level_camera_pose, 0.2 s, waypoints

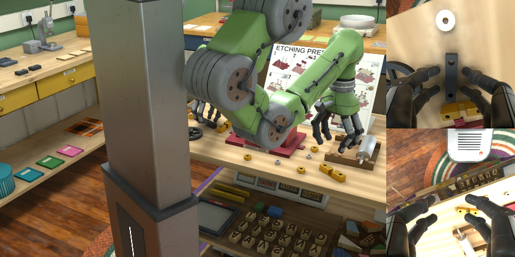R 354 531 992, 0 100 0, -61 0 79, 48, tips 18 -32 146, 18 32 147, -18 32 146, -18 -32 147. L 28 691 1515, 0 100 0, 78 0 63, 35, tips 18 26 146, 18 -25 147, -18 -26 146, -18 26 147. Base. Camera 715, -2 43 90, 100 4 0
R588633498500600500439500579048t500500500i500500500m500500500r500500500 L507673629500600500578500563035t500500500i500500500m500500500r500500500 B500500500

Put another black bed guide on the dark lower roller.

R589633498500600500439500579048t500499500 L507674629500600500578500562027t500496500i500505500m500504500r500495500
